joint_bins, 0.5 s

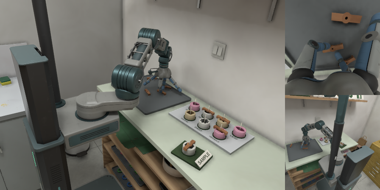R joints 24 -55 53 72 0 55 -5, 630 178 36, 0 0 -100, 82 57 0, 27, tips 0 -23 157, 124 0 139, 0 23 158, -124 0 139. Torso joints 590. Base. Camera -273 -868 713, 51 72 -47, 82 -57 3

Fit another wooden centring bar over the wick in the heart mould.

127 129 132 128 128 125 127 8 128 130 127 127 128 129 128 124 127 129 128 129 128 128 128 128
